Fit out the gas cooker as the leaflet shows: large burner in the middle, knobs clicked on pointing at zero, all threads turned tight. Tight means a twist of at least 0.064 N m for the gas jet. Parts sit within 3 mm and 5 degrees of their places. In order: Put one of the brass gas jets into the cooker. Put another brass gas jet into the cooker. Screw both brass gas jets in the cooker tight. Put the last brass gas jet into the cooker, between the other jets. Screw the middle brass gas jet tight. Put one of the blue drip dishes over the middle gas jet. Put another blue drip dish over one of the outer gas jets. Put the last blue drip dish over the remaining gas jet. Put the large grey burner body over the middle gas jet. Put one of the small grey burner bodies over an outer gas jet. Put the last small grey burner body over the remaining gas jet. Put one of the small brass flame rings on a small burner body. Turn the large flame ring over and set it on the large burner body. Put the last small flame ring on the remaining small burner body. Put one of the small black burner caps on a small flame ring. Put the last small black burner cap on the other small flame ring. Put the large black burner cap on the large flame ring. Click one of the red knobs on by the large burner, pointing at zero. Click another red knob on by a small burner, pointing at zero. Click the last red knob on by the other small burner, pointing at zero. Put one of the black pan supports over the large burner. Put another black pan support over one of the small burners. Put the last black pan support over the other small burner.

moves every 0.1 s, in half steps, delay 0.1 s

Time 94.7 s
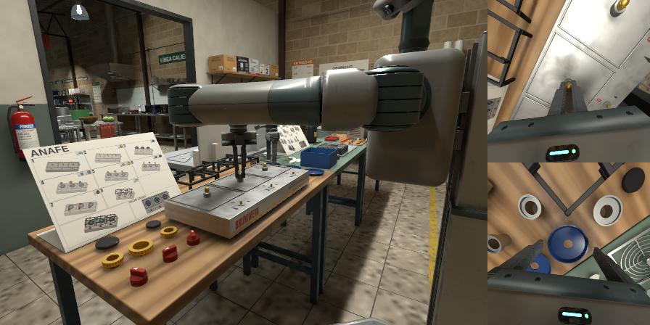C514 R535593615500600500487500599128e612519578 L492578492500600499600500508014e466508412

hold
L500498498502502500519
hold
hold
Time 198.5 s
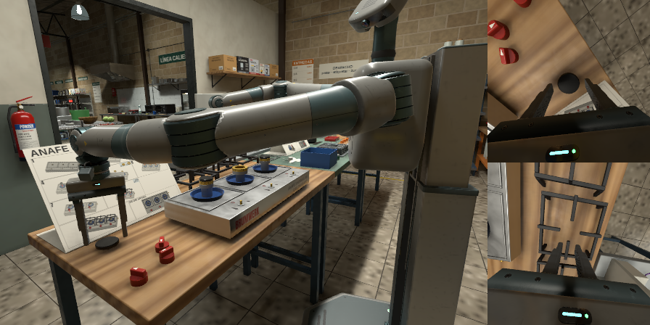C514 R465575571500600500415499553031e548496592 L403596409500600500410500456081e477523368

L502508500500500500460
L502498500500500500460
L502496500500500500460
L502496502500500502490
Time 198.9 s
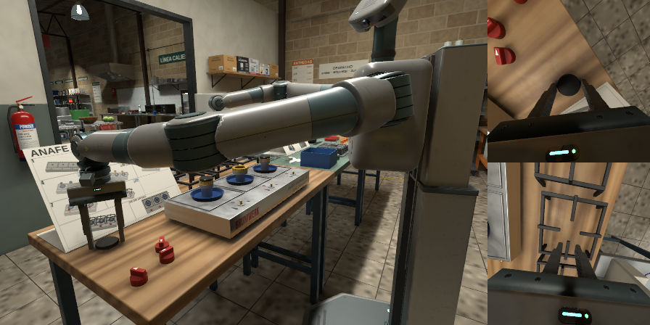C514 R465575571500600500415499553031e548496592 L403598409500600500410500456058e477523368

L504492502500500502490
L504468504500500500490
L509440509
L519410535
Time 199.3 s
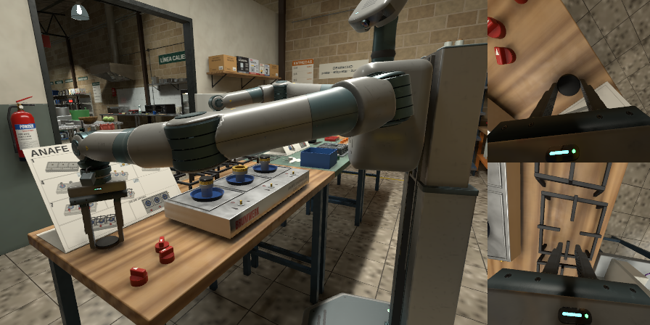C514 R465575571500600501415499553031e548496592 L403596410500600500410500456058e477522367

L533396562e491450513
L548404597
L562424620
L577446634
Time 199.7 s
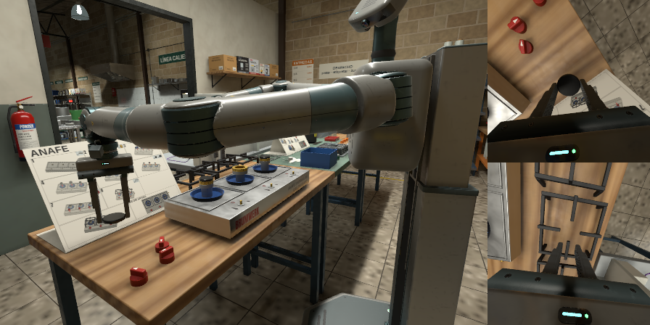C514 R465575571500600501415499553031e548495592 L409580421500600500410500456058e476514369

L589456635
L602460628e487490543
L614462621e487488543
L621460613
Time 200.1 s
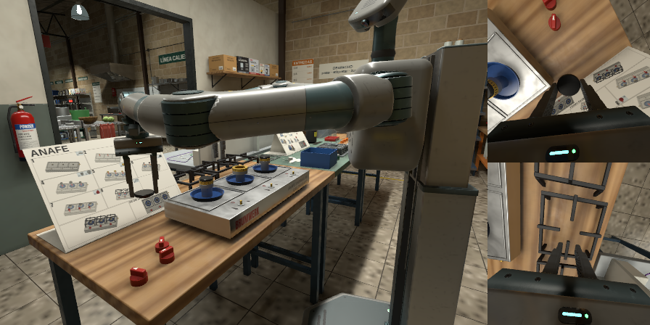C514 R465575571500600500415500553031e548495592 L424572444499600500410499456058e474512375

L629462608
L632462602
L636464600
Re494504494 L638464595e489486567
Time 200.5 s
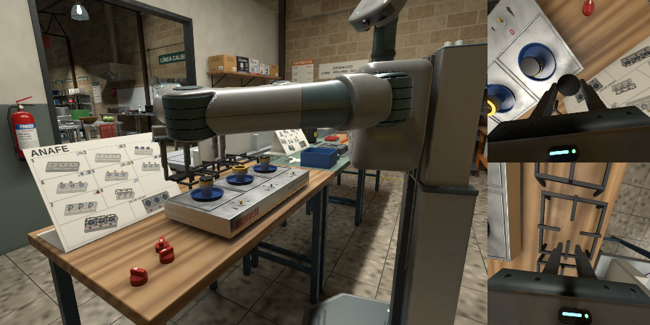C514 R465575571500600500415499553031e548495592 L447566462499600500410499456058e473511383

L638462595e488480579
L638462595e489478587
L638462593e493458595
L634466592e498450596
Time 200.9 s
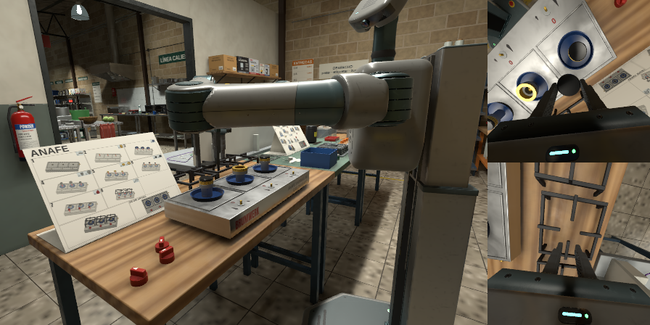C514 R465575571500600500415499553031e548495592 L471560478499600500410499456058e471506397

L625472584e502458596
L595500563e504488576
Re491500493 L559522539
L527528518
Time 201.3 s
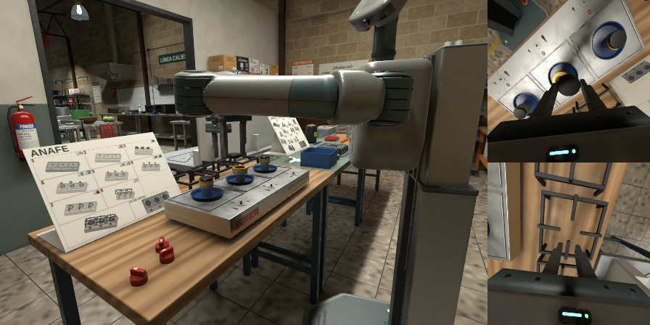C514 R466575571500600500415499553031e548496592 L491557492499600500410499456058e472501411

hold
hold
hold
hold
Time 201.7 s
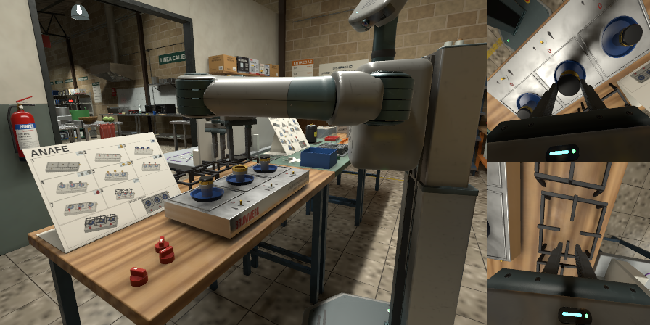C514 R465575571500600500415499553031e548495592 L493560493500600500410500456058e472502411

hold
hold
L500498496
hold
hold
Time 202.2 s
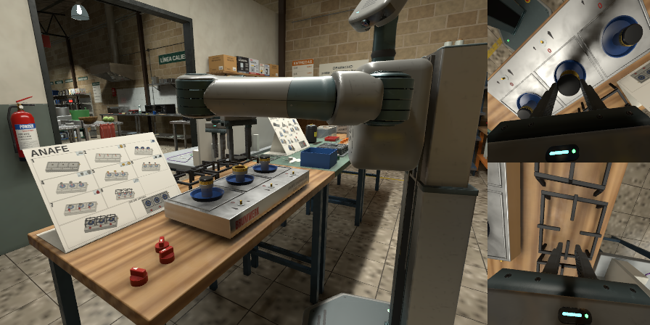C514 R466575571500600500415499553031e548495592 L493560493500600500410500456058e472502411

hold
L502512496
L502526496
L502532496
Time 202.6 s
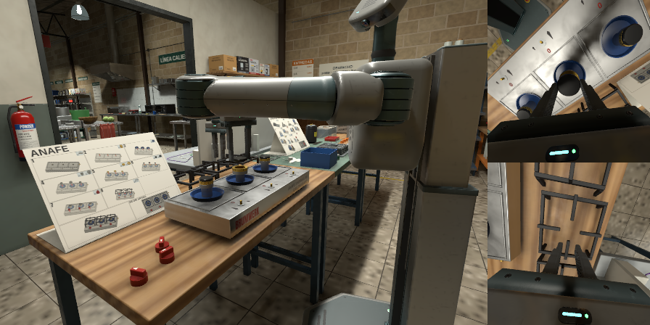C514 R466575571500600500415499553031e548495592 L493563493500600500410500456058e472503411

L500526496
L500520496
L502518498
L502512498
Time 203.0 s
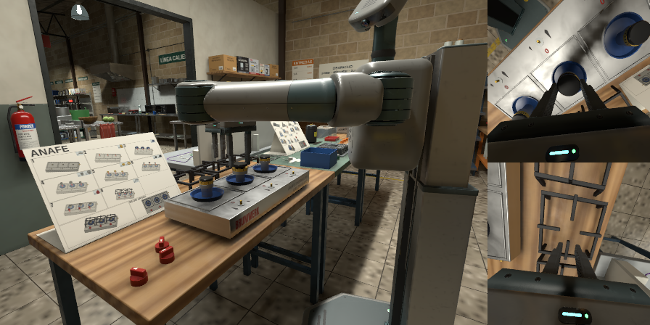C514 R465575571500600500415499553031e548495592 L492567492500600500410500456058e472506410

hold
hold
L502500498500500500520
hold
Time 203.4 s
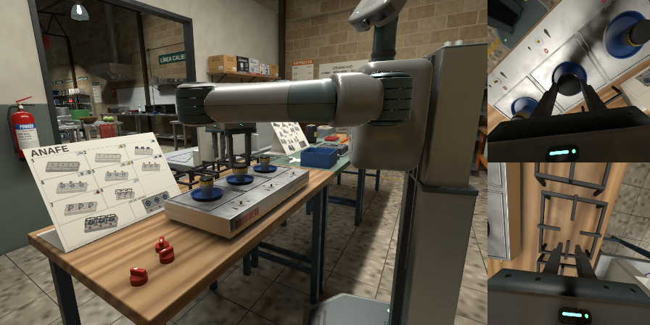C514 R466575571500600500415499553031e548495592 L492568492500600500410500456077e472507411

hold
hold
L502492498
L500472494
L495448486500502502496
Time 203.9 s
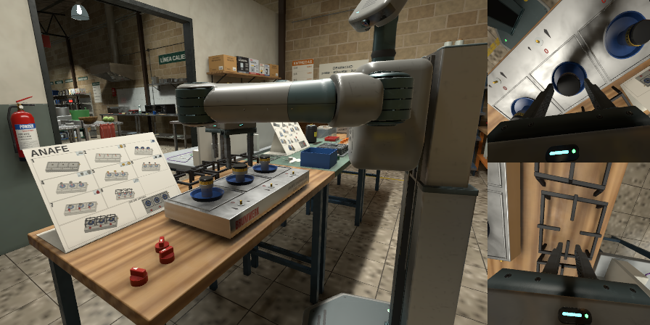C514 R465575571500600500415499553031e548495592 L492567492500600500410500456078e472506410

L481430459
L466428430500504500494
L450446398500506500500
L438474376500508500494
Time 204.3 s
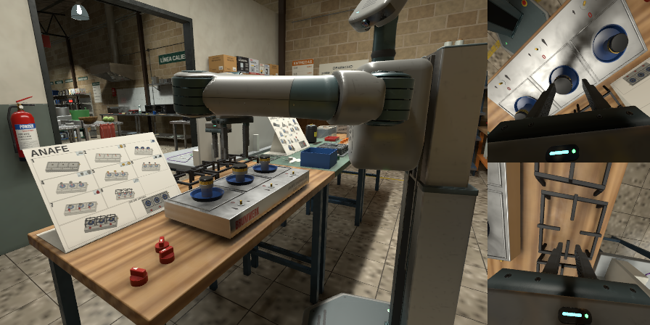C514 R466575571500600500415499553031e548495592 L487556483500600500409500458068e471500400

L431498365500510500500
L429514361500510500494
L429522361498510500500
L431524363498510500494
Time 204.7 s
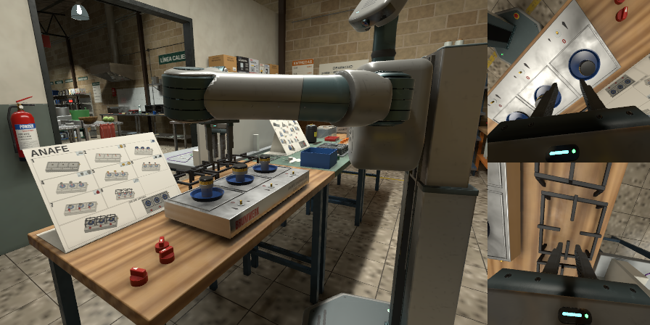C514 R465575571500600500415499553031e548495592 L473557459500600501407500464056e474503375

L431524363498510500500
L429522363500508500495e545516388
L429522361500508500500e548512398
L431522361498508500494e549510404
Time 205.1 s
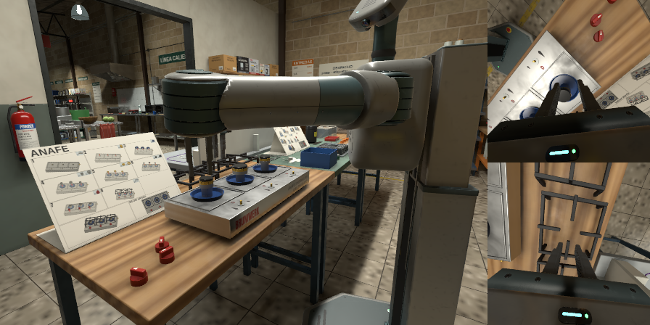C514 R465575571500600500415499553031e548495592 L460561436501600501405501469045e482506354

L431524363498510502500e550512416
L431528367498510502496e547514428
L440548380498508502500e541518441
L450568400498506502500
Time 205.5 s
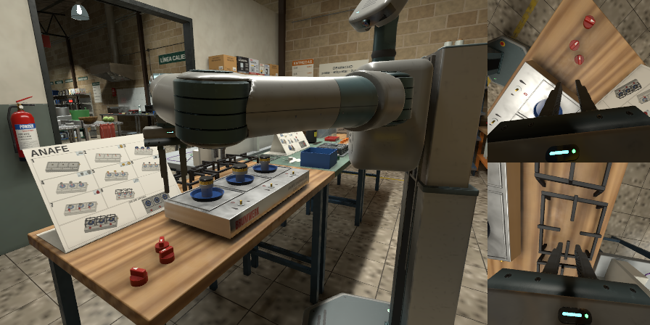C514 R465575571500600500415499553031e548495592 L447567413501600500403501475035e490509339

L466590430
L479598460500502502500
L491590483
L498572494
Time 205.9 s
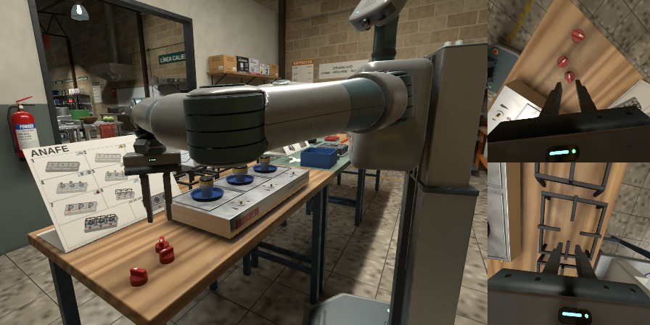C514 R465575571500600501415499553031e548495592 L442583403500600500403500476035e494515335

L502544500
hold
hold
hold
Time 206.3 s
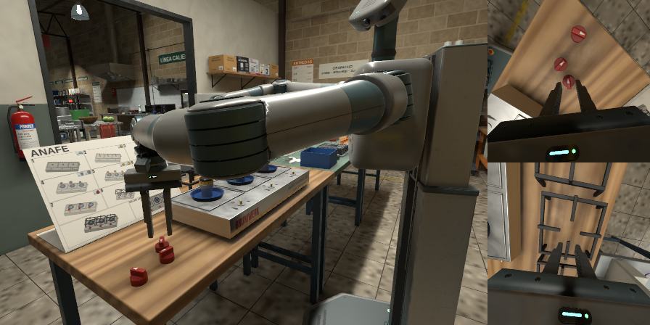C514 R465575571500600501415499553031e548495592 L442589403500600500403500476035e494517335

hold
hold
hold
L502496504
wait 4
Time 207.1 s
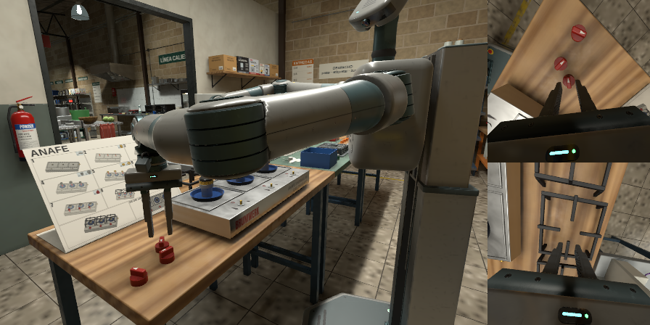C514 R465575571500600501415499553031e548495592 L442589403500600500403500476035e494517335

L502512500
L502526500
L502536500
L502534502
L502522502
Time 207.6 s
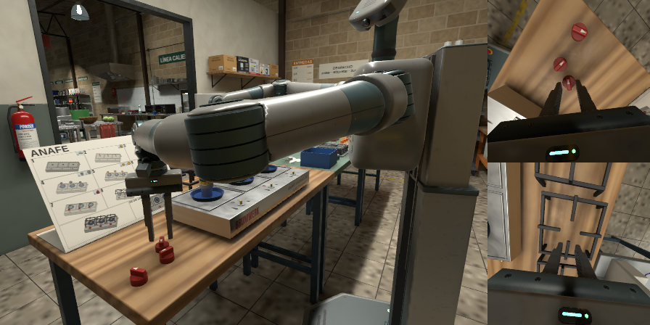C514 R465575571500600501415499553031e548495592 L442594403500600500403500476035e494519336

L502510502500500500465
L502500500
hold
hold
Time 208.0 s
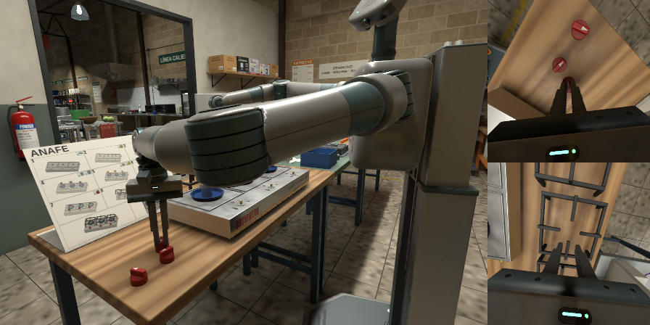C514 R465575571500600501415499553031e548495592 L442596403500600500403500476011e494520336

L502492500
L504470502500502500500
L508442505500506500500
L524412522500520500500e491464507
L543398541500536500500
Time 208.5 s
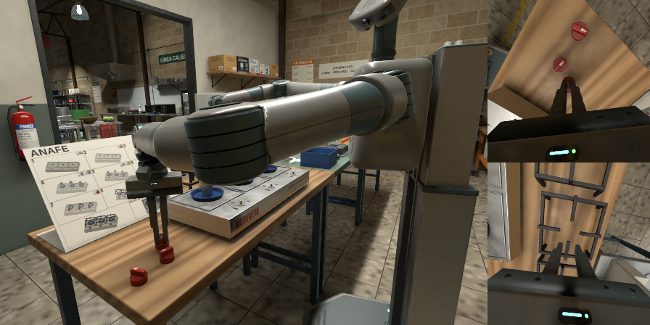C514 R465575571500600501415499553031e548495592 L442592403500600500403500478011e494519335

L569402565498560500500
L589418581498578500500
L606440596500592498500
L615454605500600498500
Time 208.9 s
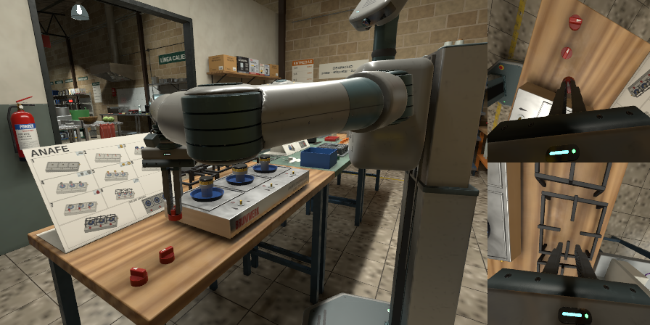C514 R465575571500600501415499553031e548495592 L455574415499600500401499515011e491512339

L619464611500604498500e453486570
L621470613500606498500e448486582
L621470613500606498500
L623472613500608498500
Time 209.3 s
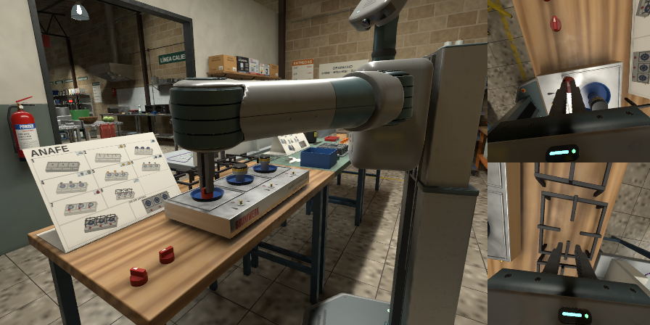C514 R465575571500600501415499553031e548495592 L475568433499600500429499570011e483509351

L623470613500608498500
L623470613500608498500
L623470611500606498500
L621470611500606498500
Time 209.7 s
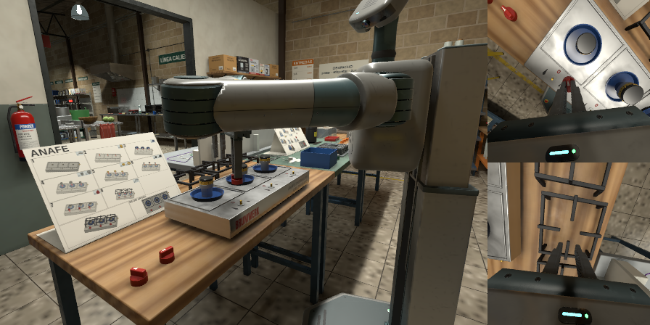C514 R465575571500600500415499553031e548495592 L497563452499600500486500599011e474506375

L619474607500602498500e471482661
L610482600502594498500e484486654
L582506574502570498500
L552528544502544498500
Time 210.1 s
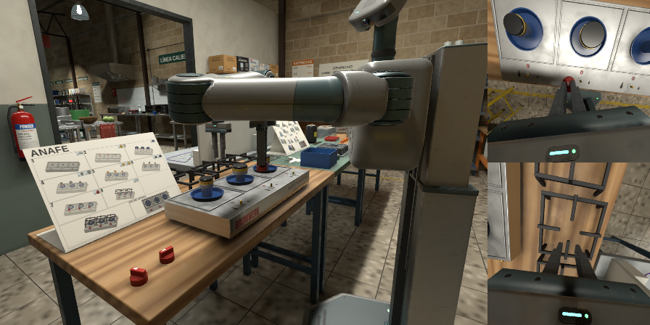C514 R466575571500600500415499553031e548495592 L517559470499600500545501589011e471503403

L524528518
hold
hold
L502500498500500500500
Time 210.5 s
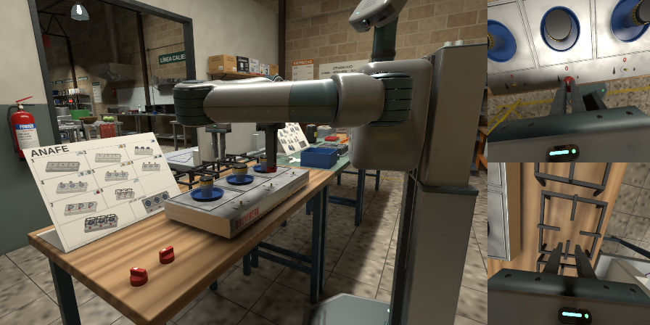C514 R465575571500600500415499553031e548495592 L521563474500600500557500582011e471506406

hold
L500502498
L500520498
L502540496
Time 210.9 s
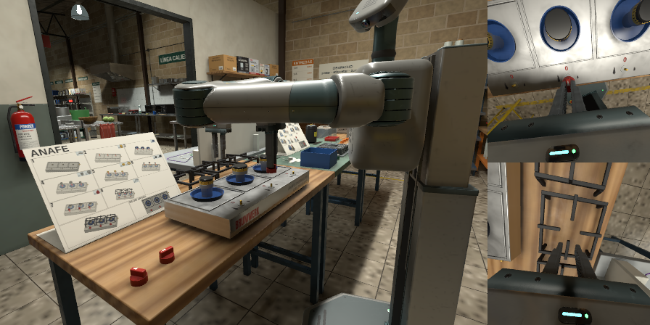C514 R466575571500600500415499553031e548495592 L521564474500600500557500582011e471507406

L502550496
L502548496
L500538496
L502530496
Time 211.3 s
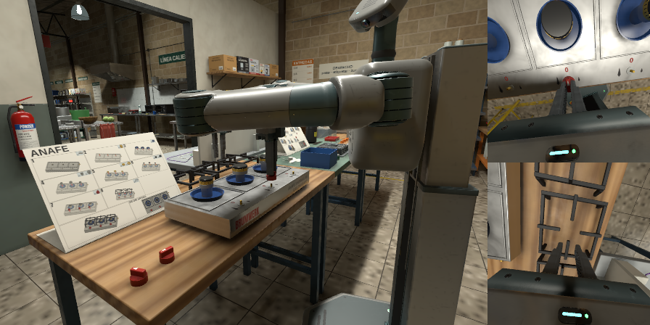C514 R465575571500600500415499553031e548495592 L521572473500600500557500582011e471514406

L502524498
L502522500
L502524500
L502522500
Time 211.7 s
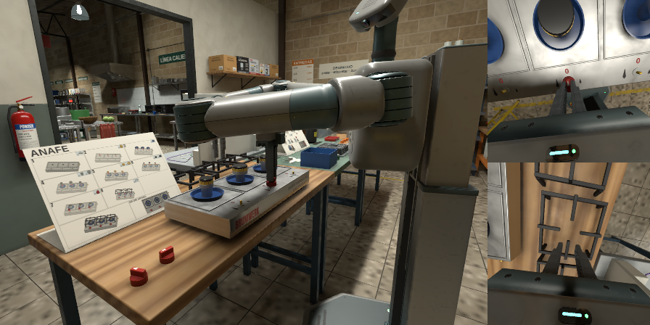C514 R466575571500600500415499553031e548495592 L521577473500600500557500582011e472517405

L502518500
hold
R500500500
hold
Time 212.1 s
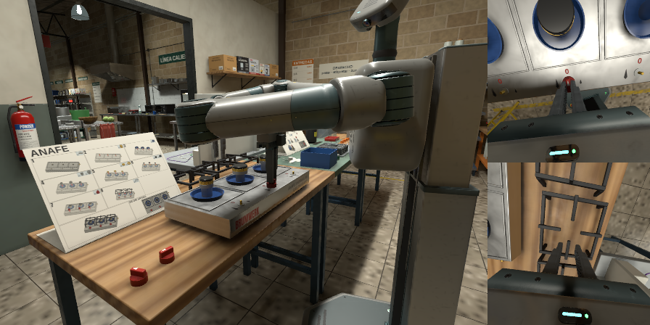C514 R466575571499600500415499553031e548495592 L521577473499600501557500582011e472517405

hold
L502512500
L502506500
L502498500
L502492500
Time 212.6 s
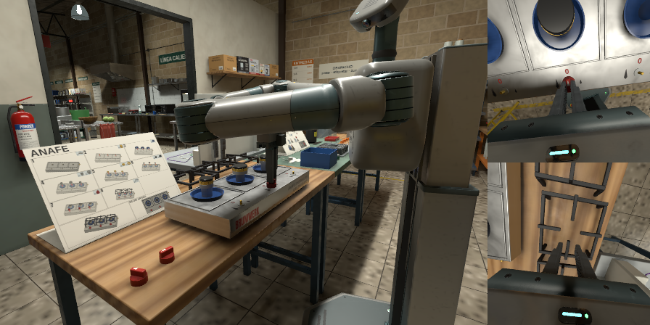C514 R466575571500600500415499553031e548495592 L521577473499600501557500582011e472517405

L502490500
hold
hold
hold
hold
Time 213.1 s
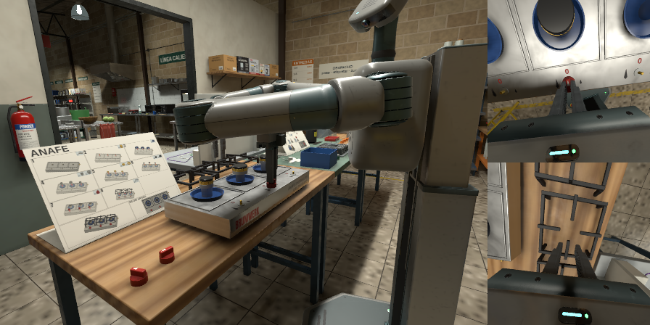C514 R466575571500600500415499553031e548495592 L521577473499600501557500582011e472517405

L502490500500500498520
hold
hold
L502500498498500498500
L498488494
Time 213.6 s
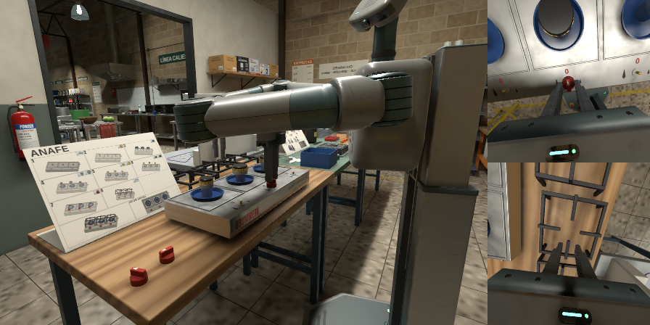C514 R466575571500600500415499553031e548495592 L521576473500600501557500582031e472516405

L493464485
L473452460500498500500
L446460426500494500500
L422482396500492500500
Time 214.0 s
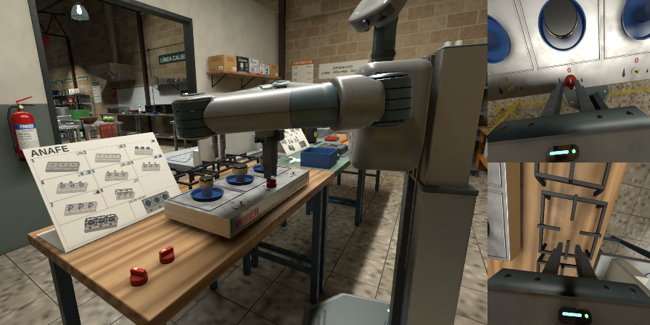C514 R466575571500600500415500553031e548495592 L519571471500600500556500583031e471513402

L408502377500490500500
L403512369500490500500
L403516367500490500500
L403516369498490500500
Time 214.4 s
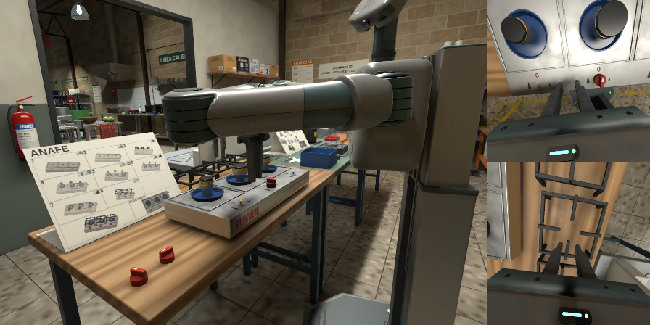C514 R465575571500600500415499553031e548495592 L501571449501600501551499586031e477513365

L403516369498490502500
L404516371498490502500
L401516369500490502500e577498386
L402518371500490502503e574494400
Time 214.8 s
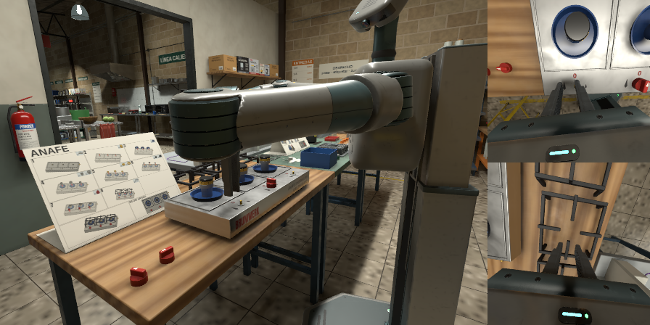C514 R466575571500600500415499553031e548495592 L483574427501600500546499589031e490514340

L401518369498490502500
L402518371498490502500
L402516371498490502500
L402516371500488502500
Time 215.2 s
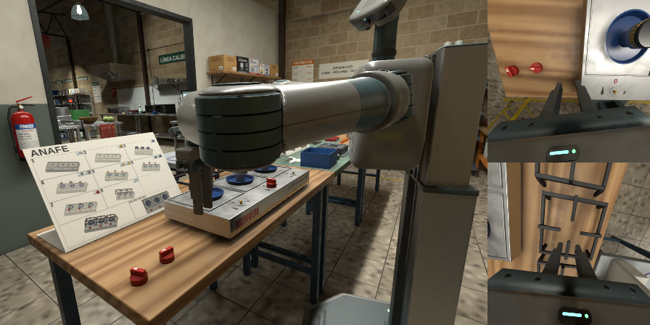C514 R466575571500600500415499553031e548495592 L465577404501600500540499591034e501513326

L404514371498488502500
L406518375498490502500
L409526383498492502500
L426536405498492502500
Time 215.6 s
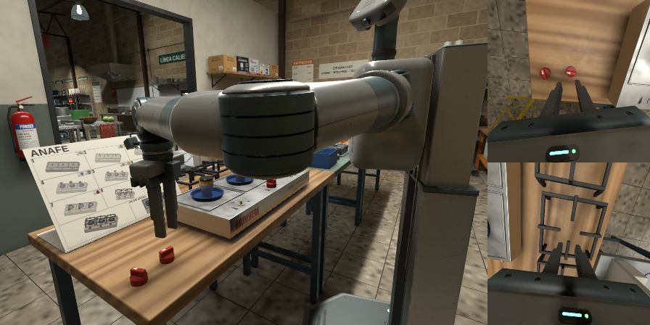C514 R466575571500600501415499553031e548495592 L447580382501600501534499594034e507514321

L453548441e498508502
L478546476
L494528494
hold
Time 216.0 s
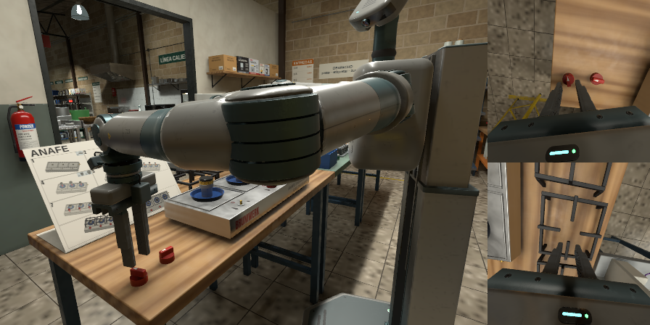C514 R465575571500600501415499553031e548495592 L439588372501600500532500595034e507515321

hold
hold
L502512502
L502526504500498500500
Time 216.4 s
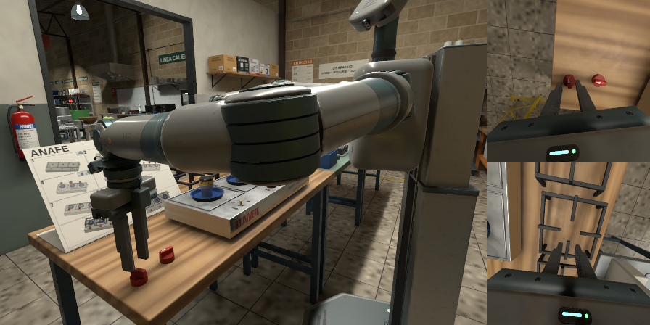C514 R466575571500600501415499553031e548495592 L439589372500600500532500595034e507515321

L504536504
L504534502
L504522502
L504510502500500502466
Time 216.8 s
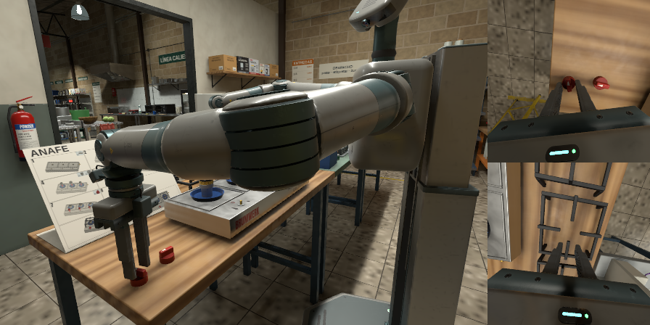C514 R465575571500600501415499553031e548495592 L439595372501600500531500595034e506517321

hold
hold
hold
L502492502
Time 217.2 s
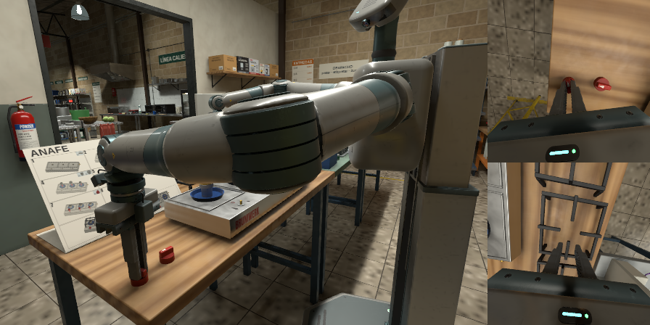C514 R466575571500600501415499553031e548495592 L439596372500600500531500595011e507517321

L506470506
L513444515
L533422538500504500500
L555416566500508500500
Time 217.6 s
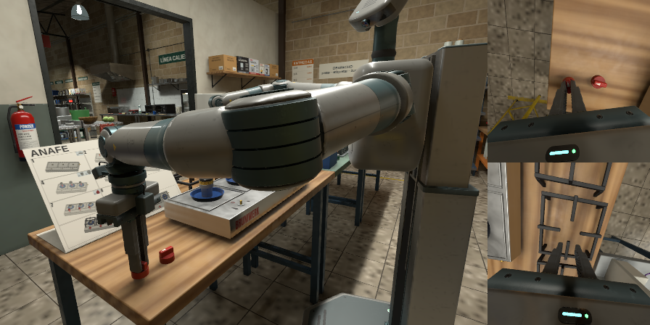C514 R465575571500600501415499553031e548495592 L441589374499600500531500595011e507515320

L577422592500512498500
L593436607500514498500
L599448617500516498500e468488529
L604454620500516498500e461486535
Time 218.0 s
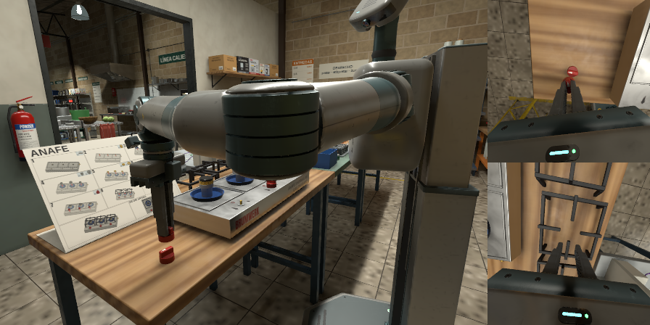C514 R466575571500600501415499553031e548495592 L454578389499600500538501593011e507513321

L604454622500516498500
L606454622502516498500
L604454622502516498500
L604456622502516498500
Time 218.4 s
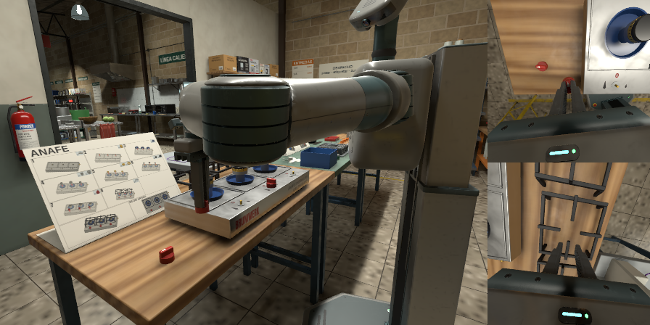C514 R466575571500600501415499553031e548495592 L474569412499600500547501588011e497511330

L602456618500516498500e423482596
L595460611500516498500e426480602
L575478586500512498500e443484587
L553496562500508498500
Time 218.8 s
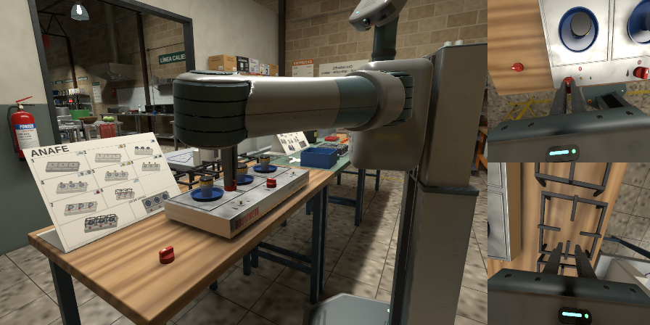C514 R466575571500600500415499553031e548495592 L490563430499600500555501583011e485508347

L531504534
L515504515502502498500
hold
hold
